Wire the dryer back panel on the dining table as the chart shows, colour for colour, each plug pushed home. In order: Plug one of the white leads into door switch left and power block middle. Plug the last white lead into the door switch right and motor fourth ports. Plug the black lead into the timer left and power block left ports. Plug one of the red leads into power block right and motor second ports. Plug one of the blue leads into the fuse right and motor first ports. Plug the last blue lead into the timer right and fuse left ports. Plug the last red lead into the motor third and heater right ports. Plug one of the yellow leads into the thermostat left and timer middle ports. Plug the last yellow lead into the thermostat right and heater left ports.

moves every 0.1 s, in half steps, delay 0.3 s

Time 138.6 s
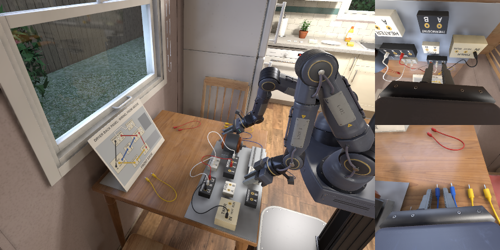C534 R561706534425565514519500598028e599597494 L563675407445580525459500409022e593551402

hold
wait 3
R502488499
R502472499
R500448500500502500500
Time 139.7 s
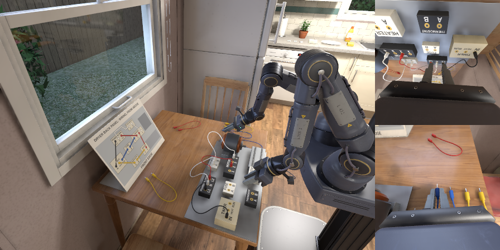C534 R561696534425565515521502598010e602587493 L563675407445580525459500409022e593551402

R504420500462538503500
R503422501462540503500
R503422501462542503500
R503422498463542505500
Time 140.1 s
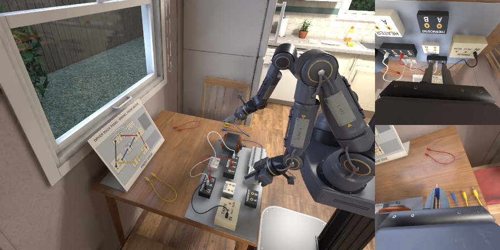C534 R562680534428567516540521590010e610570496 L563675407445580525459500409022e593551402

R504424500465540505500
R503424501465540505500
R503422501463542505500 L502498499
R503424498465540505500 L501492502500502500500
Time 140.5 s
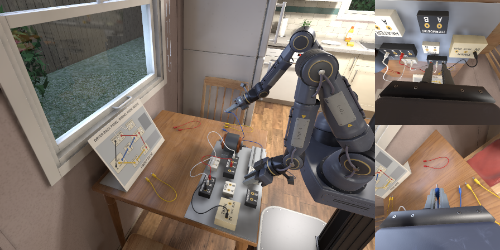C534 R562661534432570519565547559010e631550502 L563675407445580525459500409022e593551402

R503422498465542505500 L502480506500504500538
R503420498464542506500 L504452517499508498500
R505420497464542506500 L504424528499514498500
R506422498464540504500 L504410543499516498500
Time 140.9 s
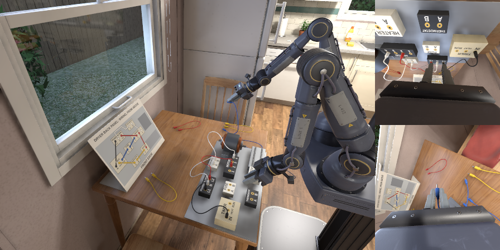C534 R563646534435573521576560526010e645543505 L563674407445580525458500409022e594550401

R505422497463540505500 L501408554499518498500
R505424497464542504500 L502422570499520498500
R505422497463542502500 L503438586499520498500
R507422496463542502500 L503458598499518498500
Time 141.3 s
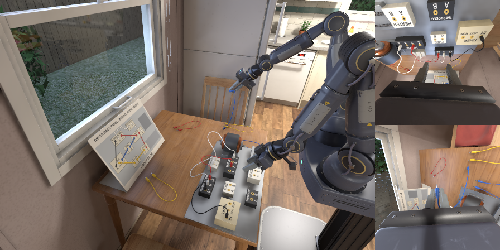C534 R564629534439577520575564484010e659538505 L564657415449581530449500414053e612537389

R508424497463542502500 L504474607499520498500
R507424496462540500500 L503488609499520498500
R508424495462542500500 L503494609500520500500
R510424496466542498500 L503498609501520502500
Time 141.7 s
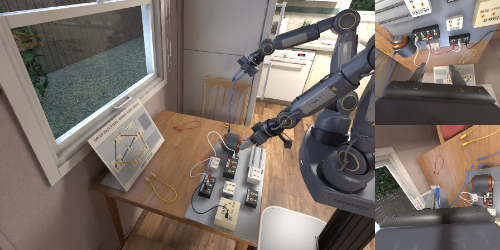C534 R565612533443581517562555444010e667535503 L564646435455582536437500422060e625533385

R510424494466542498500e499496487 L503498609503518501500
R510422494466546498500 L503498612502520499500
R507424493468546499500 L503498609502520499500
R508422495468546499500 L503500609503520501500
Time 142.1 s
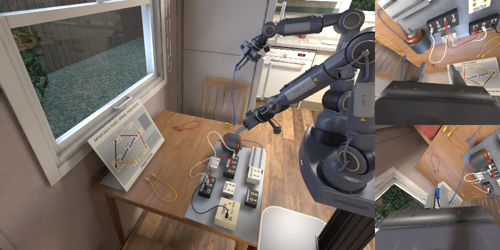C534 R566595533448585511539534414010e671535502 L564645460461582542426499433060e621535397

R508428495470544498500 L503500609503520501500
R508442495476534496500 L503500609503520501500
R506460494485524498500 L502504608504518502500
R502478496 L501512606504518502500
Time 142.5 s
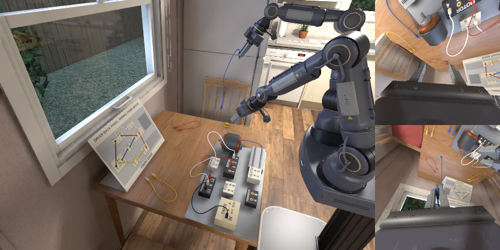C534 R568578532452588506506510401010e670534500 L564645485468582548417500445060e614540408

R502492496497504499500 L503518602504518502500
L502520577504516502500
R502498499 L502518551503512501500
L499510524
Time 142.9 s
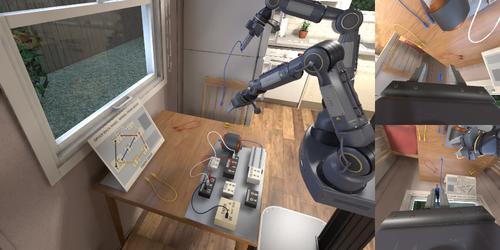C534 R569571531455589505491500400010e667534499 L564647509475581553410500457060e607549421

hold
L501498497501500502500
hold
hold
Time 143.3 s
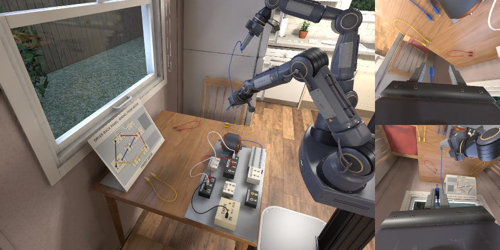C534 R569571531455589504490500400010e667534499 L564650519478580556407501463060e602557428

hold
R501498494
L501498494
hold
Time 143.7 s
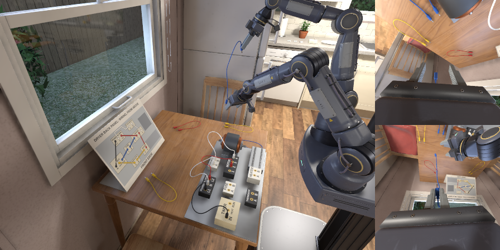C534 R569571531455589504490500400010e667534499 L564650519478580556407500463060e602557428

hold
hold
hold
hold
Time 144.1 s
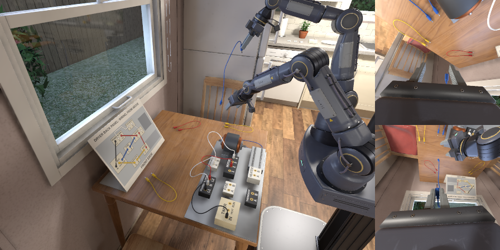C534 R569571531455589504490500400010e667534499 L564650519478580556407500463060e602557427

hold
hold
hold
hold
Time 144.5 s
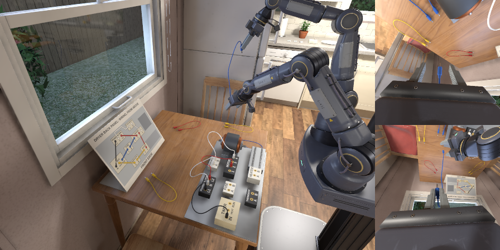C534 R569571531455589504490500400010e667534499 L564650519478580556407500463060e602557427

hold
hold
hold
hold
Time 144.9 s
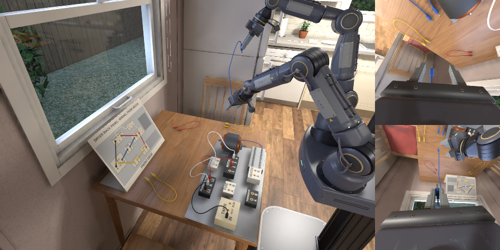C534 R569571531455589504490500400010e667534499 L564650519478580556407500463060e602557427

hold
hold
hold
hold
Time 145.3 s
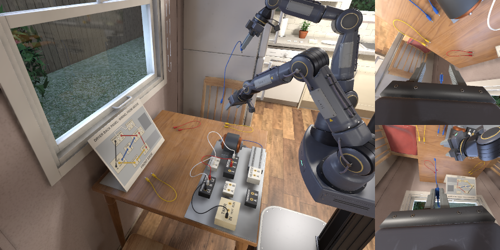C534 R569571531455589504490500400010e667534499 L564650519478580556407500463060e602557427

hold
hold
hold
hold
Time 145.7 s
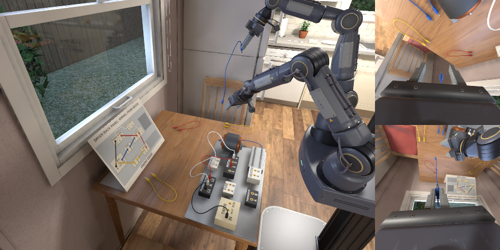C534 R569571531455589504490500400010e667534499 L564650519478580556407500463060e602557427

hold
hold
hold
hold
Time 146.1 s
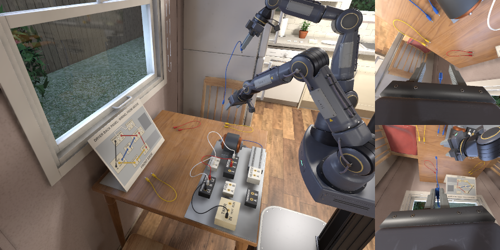C534 R569571531455589504490500400010e667534499 L564650519478580556407500463060e602557427

hold
hold
hold
hold
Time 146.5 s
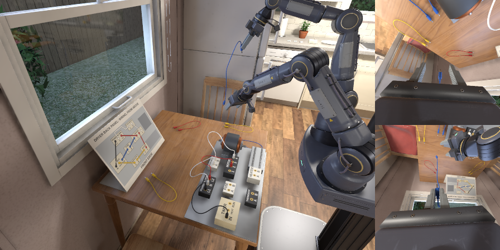C534 R569571531455589504490500400010e667534499 L564650519478580556407500463060e602557427

hold
hold
hold
hold
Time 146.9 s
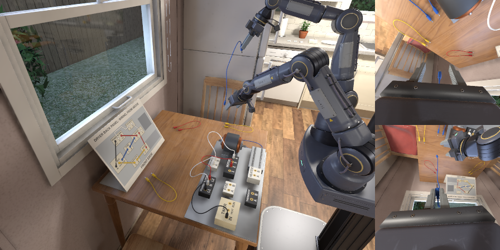C534 R569571531455589504490500400010e667534499 L564650519478580556407500463060e602557427

hold
hold
hold
hold
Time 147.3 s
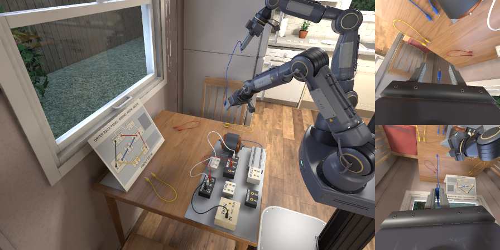C534 R569571531455589504490500400010e667534499 L564650519478580556407500463060e602557427

hold
hold
hold
hold
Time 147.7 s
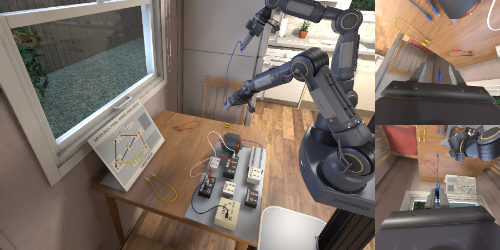C534 R569571531455589504490500400010e667534499 L564650519478580556407500463060e602557427

hold
hold
hold
hold
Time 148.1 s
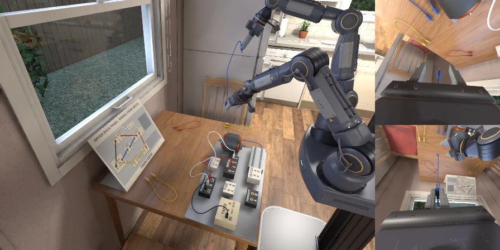C534 R569571531455589504490500400010e667534499 L564650519478580556407500463060e602557427

hold
hold
hold
hold
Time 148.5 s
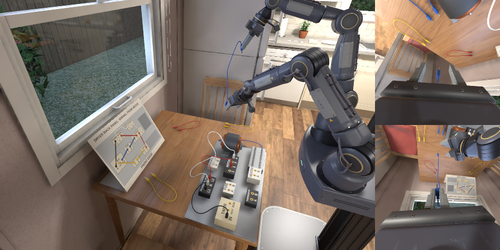C534 R569571531455589504490500400010e667534499 L564650519478580556407500463060e602557427

hold
hold
hold
hold
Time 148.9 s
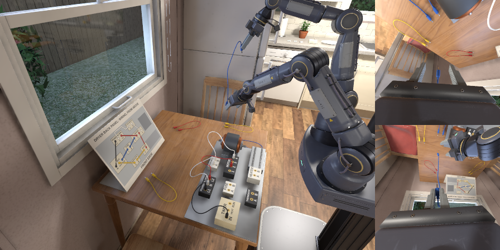C534 R569571531455589504490500400010e667534499 L564650519478580556407500463060e602557427

hold
L494498506505500504468
L489498516509500506500
L486500526510500508500
L483498530510500508500
